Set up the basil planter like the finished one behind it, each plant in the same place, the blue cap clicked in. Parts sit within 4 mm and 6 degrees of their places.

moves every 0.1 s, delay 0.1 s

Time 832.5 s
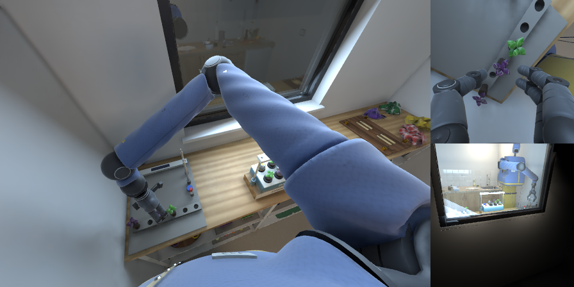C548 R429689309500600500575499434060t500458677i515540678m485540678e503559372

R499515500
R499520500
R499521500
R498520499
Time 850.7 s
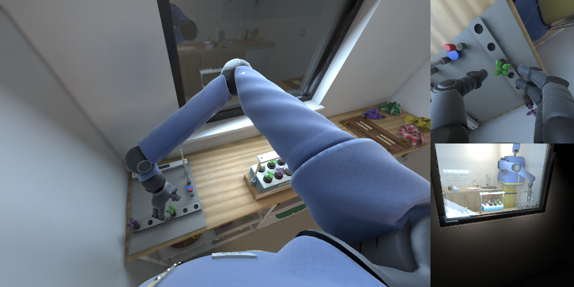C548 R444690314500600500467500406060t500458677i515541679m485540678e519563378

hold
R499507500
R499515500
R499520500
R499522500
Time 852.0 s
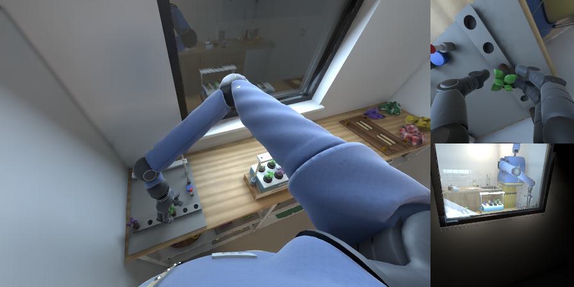C548 R444706315500600500467500406049t500464677i515535678m485535678e518575376

Rt500505500i500494500m500495500
Rt500504500i500495500m500495500
Rt500504500i500495500m500495500
Rt500505500i500495500m500495500
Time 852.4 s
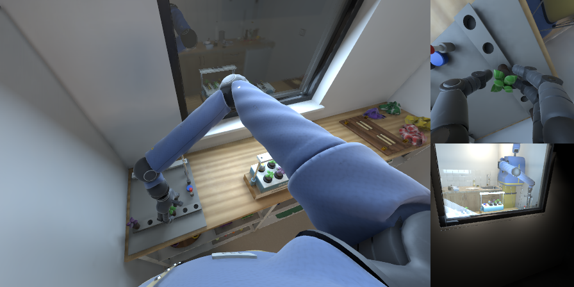C548 R444706315500600500467500406037t500470676i515529678m485529678e518575376

Ri500495500m500495500
Rt500504500i500495500m500495500
Rt500504500i500495500m500495500
Rt500504500i500495500m500495500
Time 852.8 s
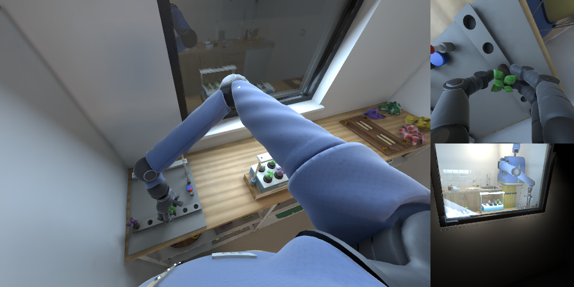C548 R444706315500600500467500406026t500475676i515523678m485524678e518575376

Rt500504500i500495500m500495500
Rt500499500i500499500m500495500
Rt500499500m500499500
Rt500503499i500497499m500499499
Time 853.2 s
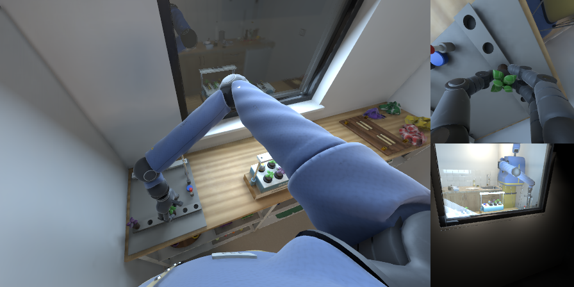C548 R444706315500600500467500406023t500475677i515521678m485520678e518575376

Rt500506498i500496499m500499499
Rt500505499i500497499
hold
hold
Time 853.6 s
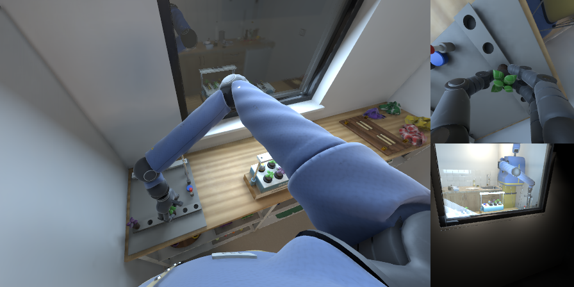C548 R444706315500600500467500406021t500477676i515520678m485521678e518575376

Ri500497499
hold
hold
R499492499m500498499
R500484500i500496499
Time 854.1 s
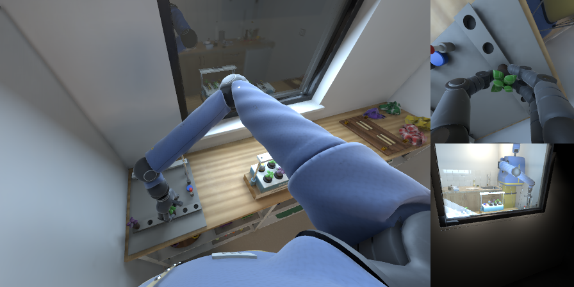C548 R444705315500600500467500406021t500477676i515520678m485521678e518574376

R504479502500501500500t500504499
R510478506500504500500
R516477512500508499500
R521476517500511499500
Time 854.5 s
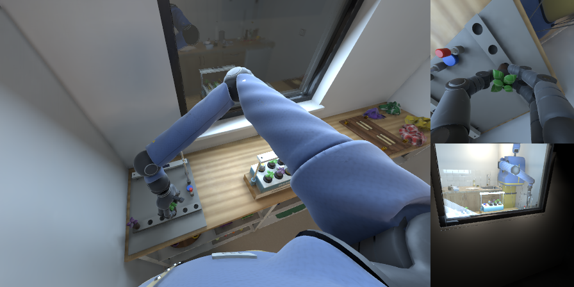C548 R448696318500600500461500408021t500477677i515520678m485521678e525567379

R525475522500513500500m500497500e539480508
R528475524500515500500e544477508
R533476527500517499500t500505498
R536478530500518499500i500495499m500497499
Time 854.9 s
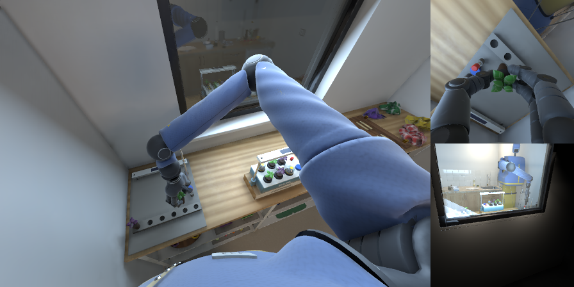C548 R461686329500600500442500419021t500477676i515520678m485520678e543558382

R539482534500519499500
R541486536500519500500
R543491537500519500500e563491495
R546495538500519499500e563491493
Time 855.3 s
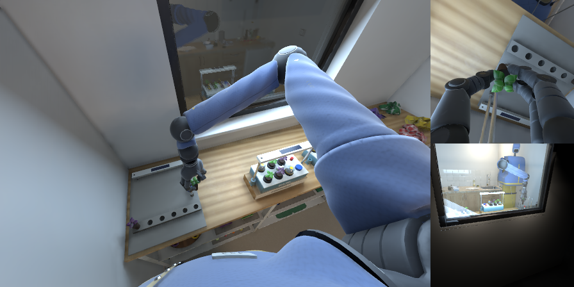C548 R479679345500600500421500439021t500477676i515520679m485520678e570552381

R547496538500519499500e563494489
R547495539501519499500e563495487
R548498538501519499500e560500484
R547494539501519499500e557495483
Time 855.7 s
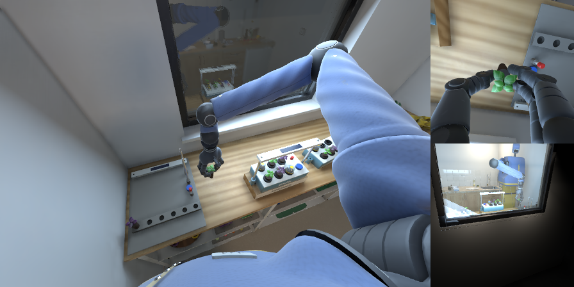C548 R499678362500600500407500464021t500477676i515520679m485520678e596549376

R548497536500519499500e553498481
R548495536501519500500e553497478
R550496533501519500500e551499476
R552493531501519499500e549498475
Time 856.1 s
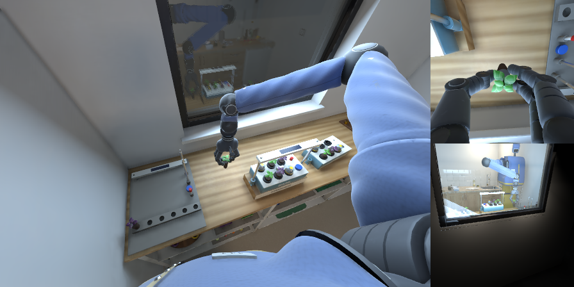C548 R521677378500600500400500492021t500477676i515520679m485520678e619549366

R553493528500518499500e546499474
R554494526500519499500e544499473
R556492525501519499500e541498472
R556493522501519499500e540498471
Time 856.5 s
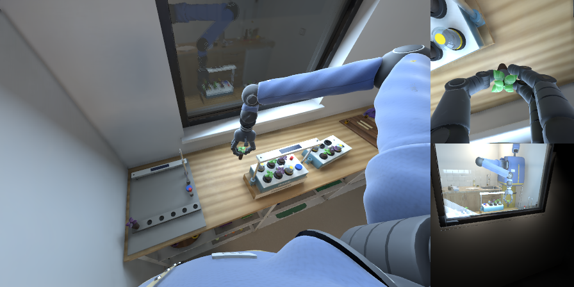C548 R545675390500600499402500520021t500477676i515520679m485520678e637548354

R556493520501519499500e538501470
R558491521501519499500e535501470
R559491519500519499500e532503471
R558491518500519499500e528501473
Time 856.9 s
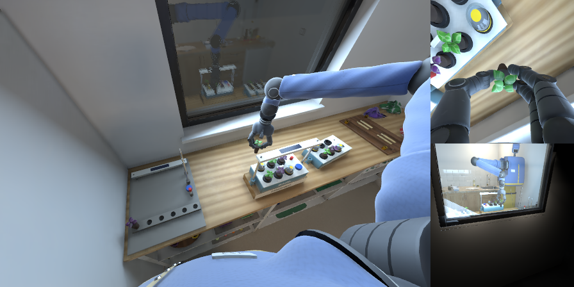C548 R571672399500600499412500548021t500477676i515520679m485520678e653548341

R558492518501518499500e526502473
R559492517501518499500e525502473
R559492516500519499500e520503477
R560493516500519499500e517503479
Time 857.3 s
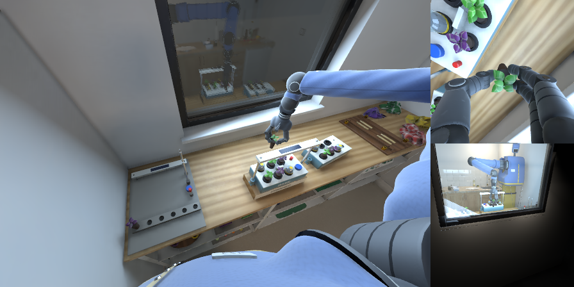C548 R597670407500600499429500570021t500477676i515520679m485520678e663549330

R560495515501519499500e516504480
R559494514501519499500e514504482
R559495514501519499500e511502485
R559498513500519499500e508505489
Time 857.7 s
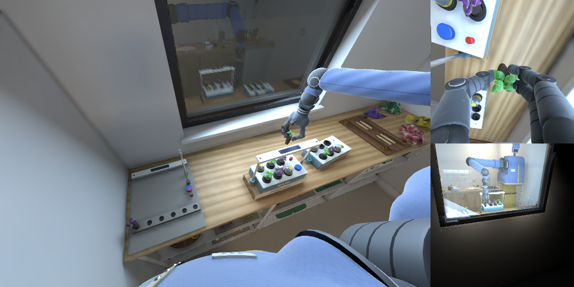C548 R623668413500600500452500588021t500477676i515520679m485520678e669549321

R558498513500519499500e506504492
R560501511500519499500e504505495
R559502510501519499500e502505497
R559504509501519499500e501505499
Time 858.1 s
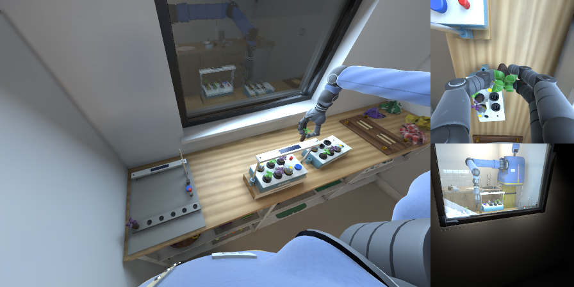C548 R649669419499600499479501598021t500477676i515520679m485520678e671551317

R558507507501518499500e499507502
R558510506501518498500e495507507
R553512505501517498500
R546513504501515499500
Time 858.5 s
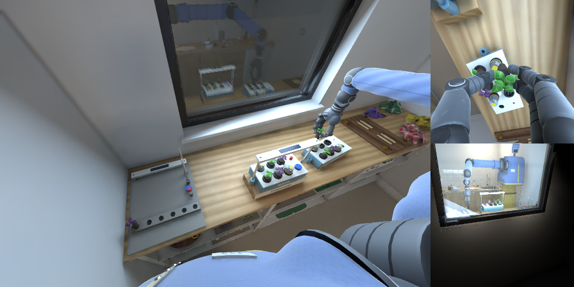C548 R675673422500600499506501600021t500477676i515520679m485520678e671553318

R536515503501512499500
R527516502501509499500
R515514501501506499500
R507510500
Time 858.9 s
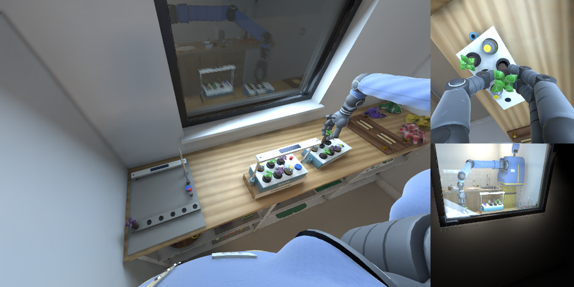C548 R687681423500600500520500598021t500477676i515520679m485520678e669557321

R501504499
R499500498500500499500
hold
hold
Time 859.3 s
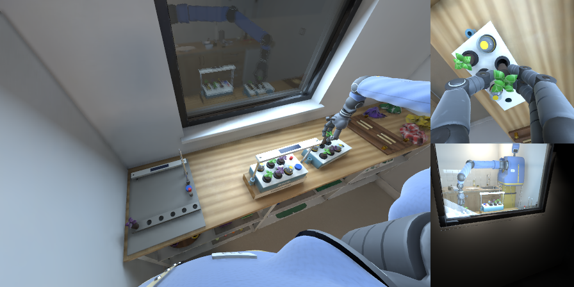C548 R688682423501600500521500598021t500477676i515520679m485520678e669558322

hold
hold
R498497498t500504500i500494498m500496499
hold
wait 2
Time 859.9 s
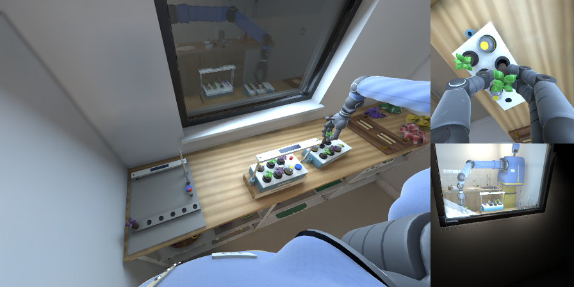C548 R688682423501600500521500598021t500476677i515520678m485520678e669557321

hold
hold
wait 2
R499504499499503501500
R500511499498505502500
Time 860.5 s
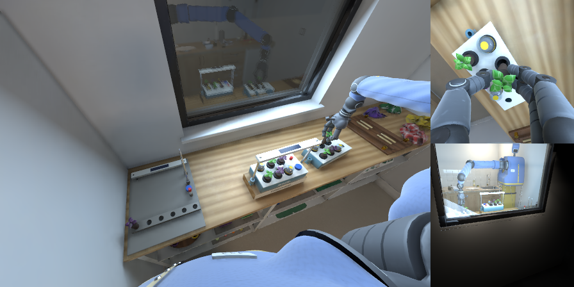C548 R688682423501600500521500598021t500476677i515520678m485520678e669557321

R499517500
R499518499500501501500e489509516
R499516498500501500500e489508513
R498514498e490511512
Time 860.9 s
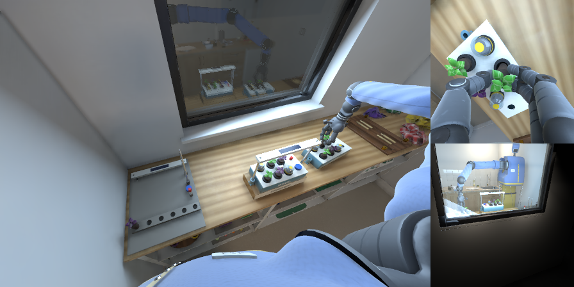C548 R688692423498600497526503597021t500476677i515520678m485520678e665561326

R498512498
R499509498
R499507498
R499505498t500504498i500497498m500498499
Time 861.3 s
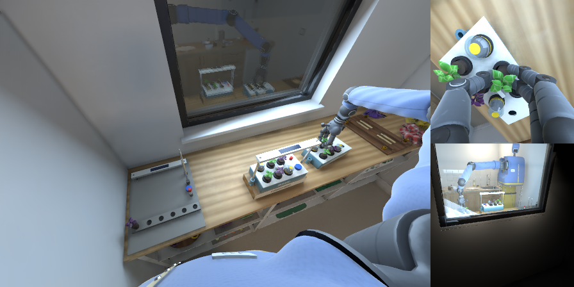C548 R688697423499600497526503597021t500476677i515520678m485520678e664564328

R499501499t500501500i500499500m500499500
Rt500499500i500501500m500501500
Rt500498500i500502500m500503500
Rt500497500i500504500m500504500
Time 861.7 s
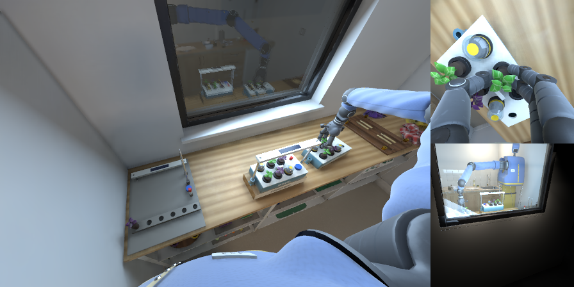C548 R688698423499600498526503597023t500475678i515521678m485521678e664564328

Rt500496500i500505500m500505500
R499498498t500489499i500513500m500512500
Rt500484499i500521500m500520500
Rt500487499i500516500m500516500
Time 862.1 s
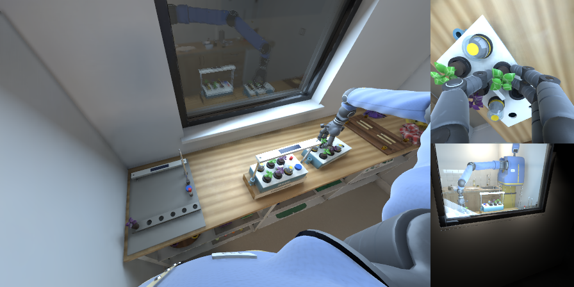C548 R688698423499600498526503597044t500465677i515532678m485532678e664564328

Ri500509500m500509500
Rt500498500
hold
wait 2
R499487498
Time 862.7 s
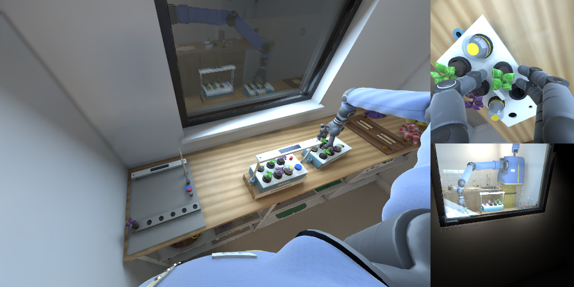C548 R688698423499600498526503597060t500458677i515541678m485541678e664564328

R499475498
R499465498
R494462498500498500500
R476468497500492500500
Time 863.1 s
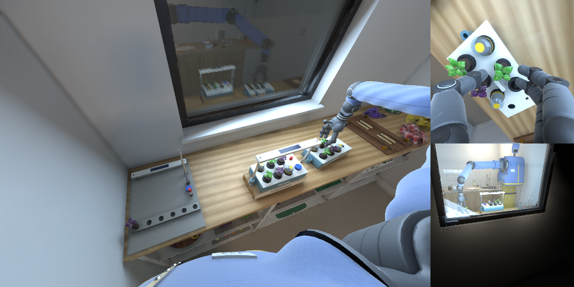C548 R687685423499600498525502597060t500458677i515541678m485541678e667559324

R455477495500485500500
R441484493499479500500e499489501
R436488491499476500500e496490504
R433489490499474500500e497493505
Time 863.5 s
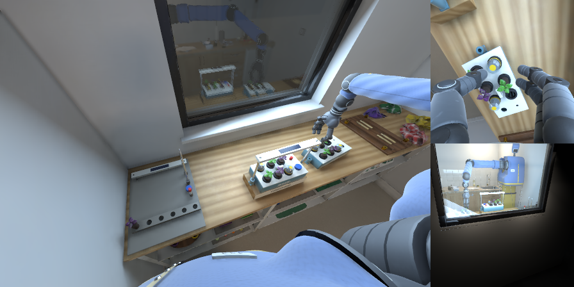C548 R665678421500600498496502600060t500458677i515541678m485541678e670554320

R433491489499474501500e494496508
R433492489499474501500e492496511
R433493488499473501500e492497512
R433492487500474501500e490496513
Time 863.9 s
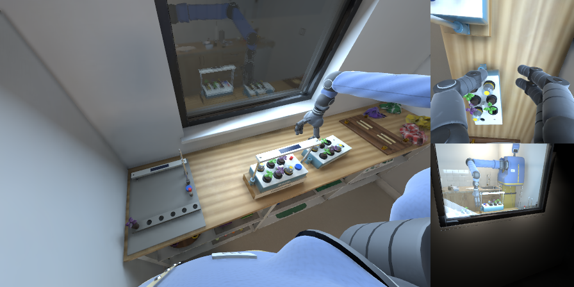C548 R637675417501600498458502591060t500458677i515541678m485541678e668551322

R433493486500474501500e489495515
R433494485499474501500e486497519
R433494485499475501500e484495521
R433497483499475501500e483497521
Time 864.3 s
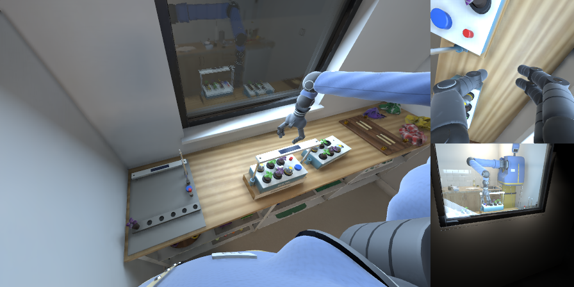C548 R608674412502600498427502568060t500458677i515541678m485541678e663550329

R434495482499475501500e481497522
R435495481499475501500e478496524
R435496481500476501500e476496525
R435497480500476501500e474497526
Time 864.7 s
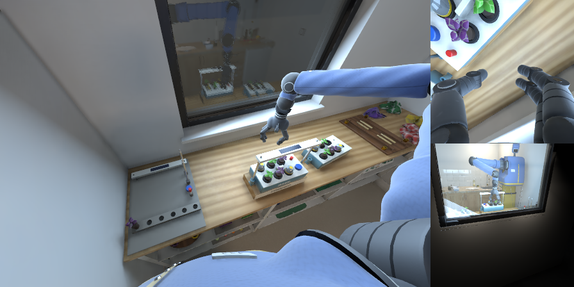C548 R580671404502600499407502537060t500458677i515541678m485541678e654546339

R435497478499476501500e470497528
R436498476499475501500e468498528
R438499475500475501500e468499526
R438499472500475501500e466499526
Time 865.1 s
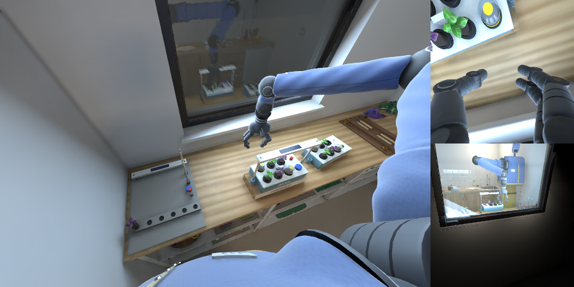C548 R553671395502600499400502500060t500458677i515541678m485541678e640544352

R439500469500475501500e463500526
R441501467499475501500e460500526
R442502465499475501500e458501525
R443502464500475501500
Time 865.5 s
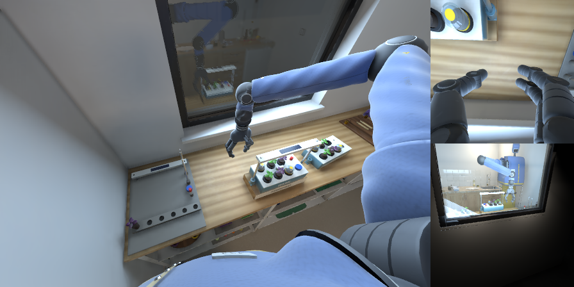C548 R528673382502600500407502463060t500458677i515541678m485541678e622543364

R445503460500474501500
R447503458499474501500e452503521
R448504457499474501500
R448504457500475500500
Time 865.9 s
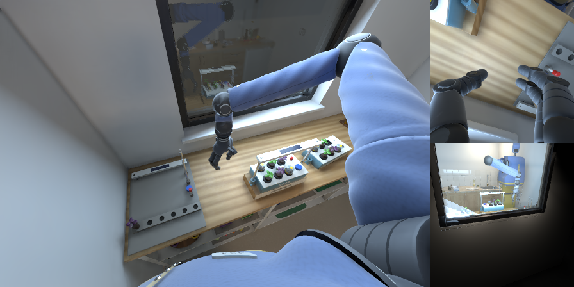C548 R505675365502600500429501430060t500458677i515541678m485541678e600545374

R448505457500474500500e443507517
R447505458500473501500e441505514
R447506459499473501500e439506511
R446506461499473500500
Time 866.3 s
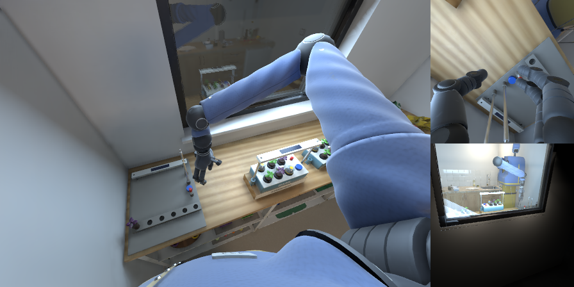C548 R482678347501600501462501408060t500458677i515541678m485541678e571547381

R444507463500473500500
R443507463500472501500
R443507465499472501500e434509496
R443507466499472501500e434507492
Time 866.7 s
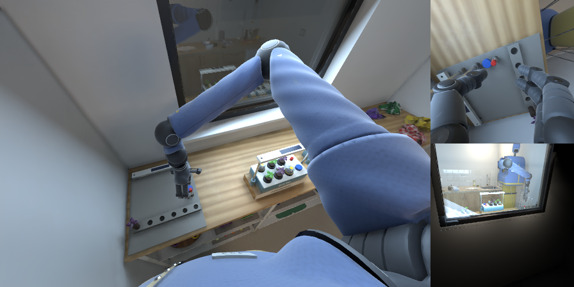C548 R458681332501600500503500400060t500458677i515541678m485541678e540551381

R442507467500472501500e435508489
R442507467500473501500e437508486
R442507466500473501500e437507482
R442507466499474501500e438506478
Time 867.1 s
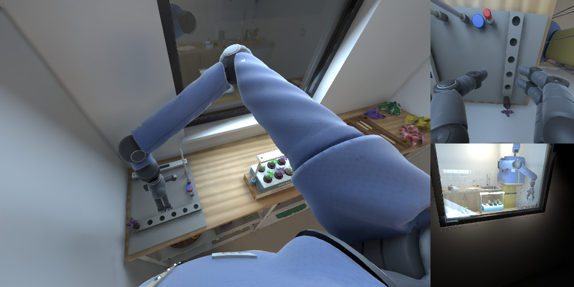C548 R433684318501600500543500410060t500458677i515541678m485541678e510553375

R443506467500474501500
R447505471500476501500
R453507472500479501500
R461504478500483501500
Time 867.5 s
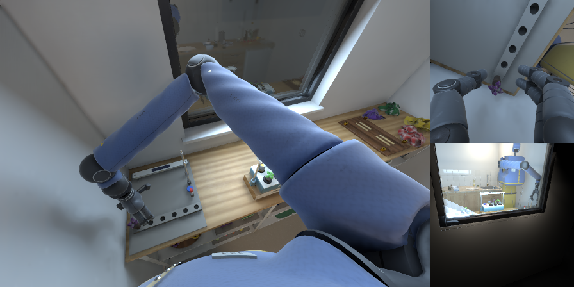C548 R411689306501600500572499431060t500458677i515541678m485541678e486556364

R470503482500486501500
R479502487500490501500
R487502492500494501500
R494501496
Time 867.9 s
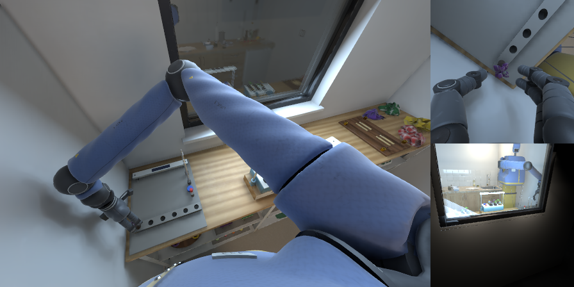C548 R400691300501600500583499444060t500458677i515541678m485541678e477557358

hold
hold
hold
hold
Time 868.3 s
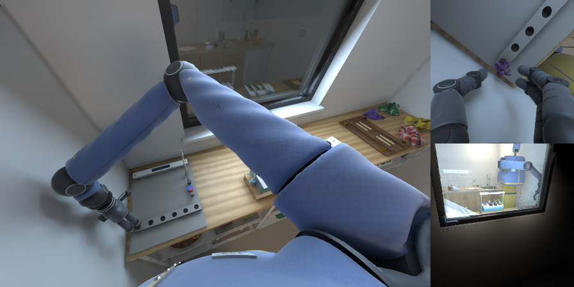C548 R400691300500600500583500444060t500458677i515541678m485541678e476557358

hold
R501499499
R502499500
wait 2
R501499499
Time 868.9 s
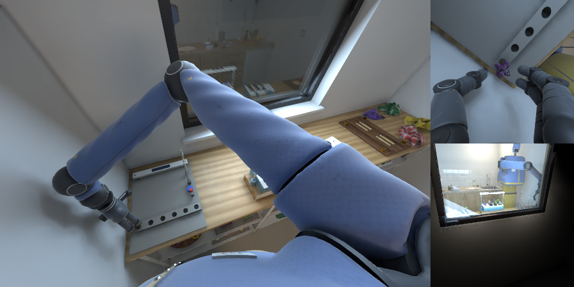C548 R400691300500600500583500444060t500458677i515541678m485541678e477557358

hold
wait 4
R500509498e501512501
R499519498e504528502
R500525498e507539503
